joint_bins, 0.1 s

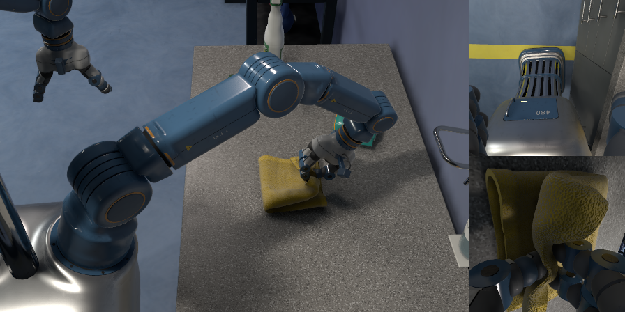R joints 59 52 -18 59 21 85 -163, 261 -594 53, 3 57 -82, 6 82 57, 1, tips 0 -11 112, 15 13 116, -15 11 115. L joints -49 31 -13 104 -11 58 134, 373 -64 260, 0 0 -100, 0 -100 0, 115, tips 0 72 116, 15 -71 117, -15 -71 117. Torso joints 288. Camera -643 -330 1036, 70 -6 -71, -10 -100 -1

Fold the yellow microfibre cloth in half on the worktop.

128 128 128 128 128 128 128 0 128 128 128 128 128 128 128 128 128 128 128 128 128 128 128 128 255 128 128 128 128 128 128 128 128 128 128
